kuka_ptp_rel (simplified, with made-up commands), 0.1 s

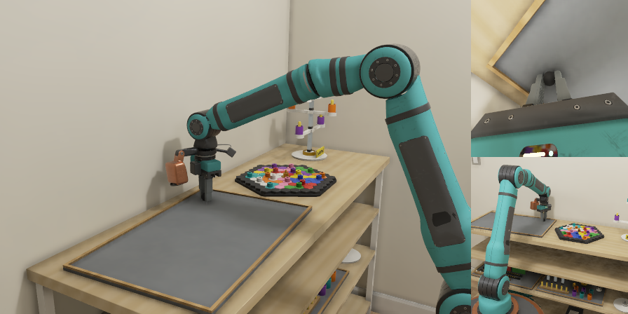R joints 19 19 95 0 66 -63, 777 -241 22, 0 0 -100, -70 71 0, 21. Camera 433 1058 511, 18 -95 -26, -98 -19 0

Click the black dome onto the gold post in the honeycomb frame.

PTP_REL {A1 0.01, A2 -0.18, A3 -0.39, A4 0.00, A5 0.56, A6 0.00}
GRIP(0.0)
